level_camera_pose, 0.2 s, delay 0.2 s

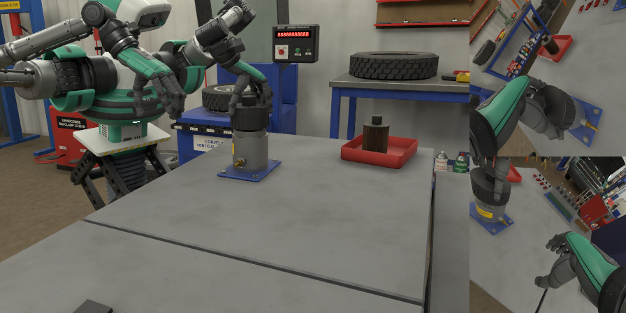R -165 164 846, 1 100 0, 97 -1 -25, 70, tips 15 4 125, 21 89 126, 4 90 125, -12 90 122, -28 91 108. L 41 203 1041, -2 100 0, -88 -2 -47, 96, tips 15 14 122, 21 -101 126, 5 -96 126, -13 -93 122, -28 -95 107. Base. Camera 369, -1 30 95, 100 2 0
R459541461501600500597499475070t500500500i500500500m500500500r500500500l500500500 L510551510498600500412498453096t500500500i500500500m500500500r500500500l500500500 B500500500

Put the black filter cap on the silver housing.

R459541462 L511553510498600500412498452082t497489501i499513503m501512500r500501500
